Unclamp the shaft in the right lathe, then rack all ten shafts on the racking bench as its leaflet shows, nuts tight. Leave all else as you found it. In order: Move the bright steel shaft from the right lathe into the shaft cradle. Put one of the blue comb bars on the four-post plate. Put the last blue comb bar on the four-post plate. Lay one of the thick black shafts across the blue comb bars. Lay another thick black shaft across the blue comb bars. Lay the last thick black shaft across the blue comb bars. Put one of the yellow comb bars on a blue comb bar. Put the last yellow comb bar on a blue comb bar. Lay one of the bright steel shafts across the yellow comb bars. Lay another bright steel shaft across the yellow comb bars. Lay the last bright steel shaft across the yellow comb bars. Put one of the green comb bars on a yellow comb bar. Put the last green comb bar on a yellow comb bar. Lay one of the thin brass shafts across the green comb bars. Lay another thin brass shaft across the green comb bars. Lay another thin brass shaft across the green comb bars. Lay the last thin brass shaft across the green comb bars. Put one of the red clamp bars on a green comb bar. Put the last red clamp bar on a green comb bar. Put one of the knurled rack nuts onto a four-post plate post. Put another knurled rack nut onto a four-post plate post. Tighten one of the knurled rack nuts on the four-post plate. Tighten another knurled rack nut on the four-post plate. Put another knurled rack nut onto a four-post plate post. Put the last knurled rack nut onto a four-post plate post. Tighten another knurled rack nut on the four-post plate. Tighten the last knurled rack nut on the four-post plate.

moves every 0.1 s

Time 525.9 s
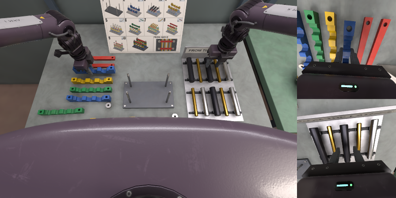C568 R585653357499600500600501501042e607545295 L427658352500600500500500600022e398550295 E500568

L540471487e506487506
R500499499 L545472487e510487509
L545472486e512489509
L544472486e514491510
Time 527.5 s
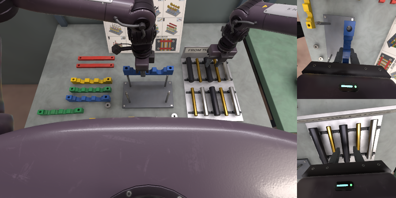C568 R585653357499600500600501501042e606545295 L496631333499600500500500600022e431533310 E500568

hold
L499499499
hold
L500500499
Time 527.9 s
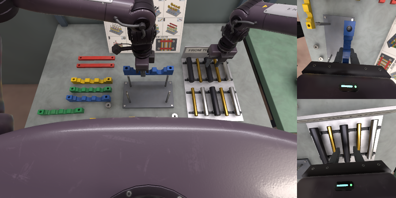C568 R585653357499600500600501501042e607545295 L496631333500600500500500600022e432533310 E500568

L499503499
L499506499
L498509499
L498514499
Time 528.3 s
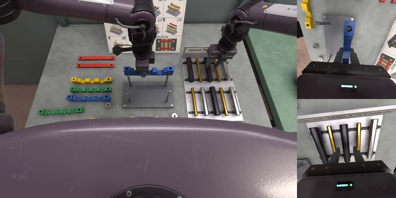C568 R585653357499600500600501501042e607545296 L497633333500600501500499600022e432534311 E500568

L498522499
L498535499
L497548499
L500501503500500500500
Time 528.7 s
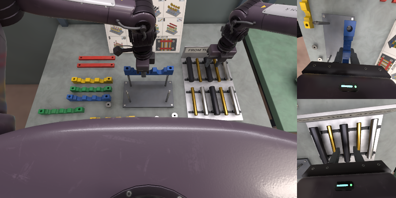C568 R585653358499600500600501501042e606545297 L497634334500600501499499600022e433536312 E500568

hold
L499501501
hold
hold
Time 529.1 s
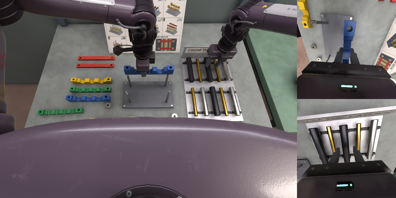C568 R585653357499600500600501501042e606545295 L497634334500600502499498600022e432535311 E500568

L497499496
L496498496499500500500
L496497496
L496497496499500500500
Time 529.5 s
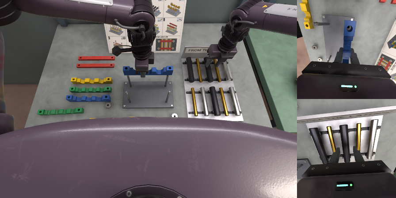C568 R585653357499600500600501501042e607545295 L496633333500600501499499600022e432535310 E500568

hold
hold
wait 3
L498499499
L497499499
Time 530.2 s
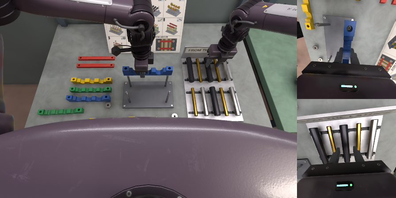C568 R585653357499600500600501501042e607545295 L496633333500600500499500600022e431535310 E500568

hold
hold
hold
L500499499
L501499499
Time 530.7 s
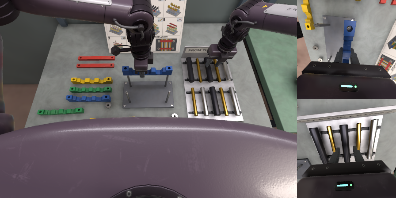C568 R585653357499600500600501501042e607545295 L495633333500600500499500600022e431535310 E500568

L501500499
L500501499
L500502499
L499503498
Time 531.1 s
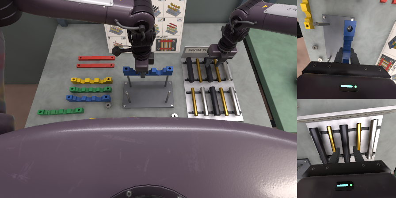C568 R585653357499600500600501501042e607545295 L496634333500600500499500600022e432535310 E500568

L499503498
L499504499
L499505499
L499505498
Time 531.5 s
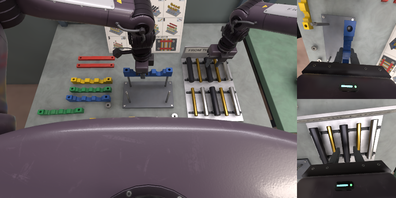C568 R585653357499600500600501501042e607545295 L496636333500600500499500600022e432537311 E500568

L499504499
L499504499
L499503499
hold
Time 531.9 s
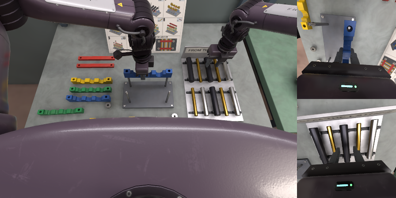C568 R585653357499600500600501501042e607545295 L496638333500600500499500600022e432538311 E500568

hold
hold
L499508499
L499518499
L499525498
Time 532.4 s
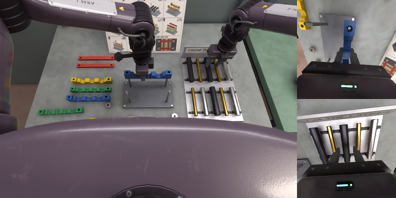C568 R585653357499600500600501501042e607545295 L496642333499600500499500600022e433541311 E500568

L499528499e508515502
L499530498e509515502
L499529498
L499527499
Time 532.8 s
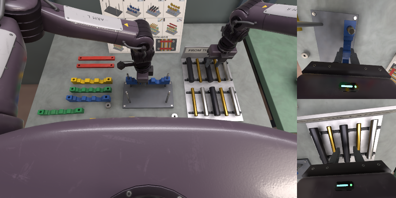C568 R585653357499600500600501501042e606545295 L496656333499600500499500600022e436548312 E500568

L499525499
L499518499
L499510499
L500504499
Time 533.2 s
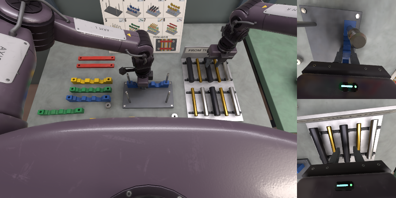C568 R585653357499600500600501501042e606545295 L496664333500600500499500600022e438553312 E500568

L499500498
hold
hold
L499500499500500500510
hold
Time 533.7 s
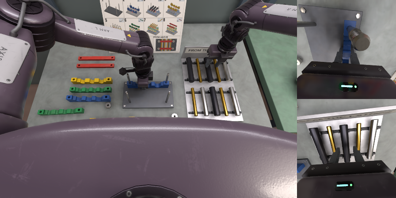C568 R585653357499600500600501501042e606545295 L496665333500600500499500600022e438553312 E500568

hold
hold
L499497499
L499482499
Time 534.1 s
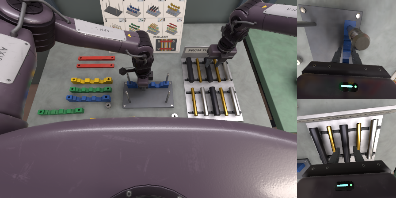C568 R585653357499600500600501501042e606545295 L496664333500600500499500600032e438553312 E500568

L498465499
L493456497e487472499
L487455495
L481454495
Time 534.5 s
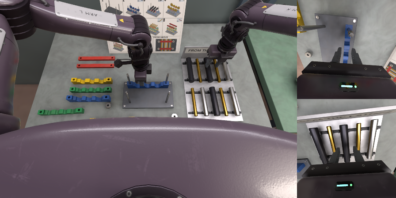C568 R585653357499600500600501501042e606545295 L493647332500600501499499600032e431543311 E500568

L476456494
L470464492
L463474490
L457489489e462491482
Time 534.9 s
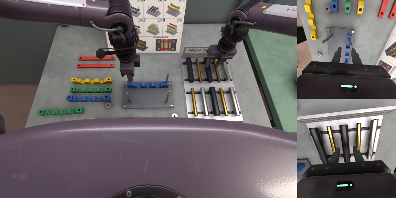C568 R585653357499600500600501501042e606545296 L481632329500600500499500600032e417534306 E500568

L453502488e462498480
L452512487e464503479
L453518488
L454521488
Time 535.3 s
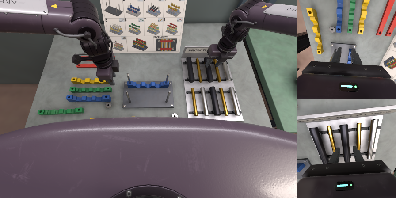C568 R585653357499600500600501501042e607545296 L461635324500600500499500600032e400534296 E500568

L454522487
L455522487
L455521488e471517470
L455521488e473520468
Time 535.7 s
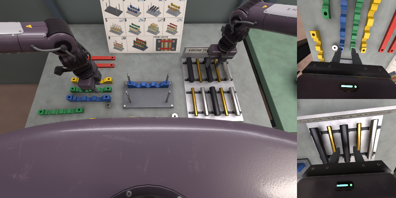C568 R585653357499600500600501501042e607545296 L441645319500600500499500600032e387540283 E500568

L455522488500499500500e476519466
L456522489
L461521490500500500500
L477512494
